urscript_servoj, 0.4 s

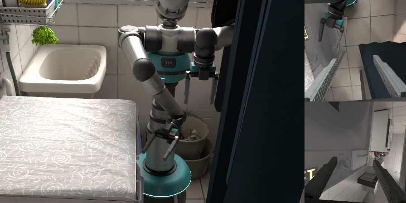R joints 89 -9 -145 95 -141 104 -23, 475 -69 843, 85 -47 -23, 49 87 2, 80. L joints 117 19 -103 66 -65 97 -134, 480 74 1086, 0 0 -100, 0 100 0, 80. Torso joints 202. Camera 1589 -159 1700, -87 5 -49, 4 100 5
servoj([1.5538, -0.1581, -2.5231, 1.6573, -2.4581, 1.8109, -0.3959]) # right
rq_move(0) # right
servoj([2.0447, 0.3250, -1.7974, 1.1448, -1.1357, 1.6966, -2.3447]) # left
rq_move(0) # left
set_torso([0.202])

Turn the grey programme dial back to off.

servoj([1.5571, -0.1543, -2.5341, 1.5631, -2.4704, 1.7265, -0.4500]) # right
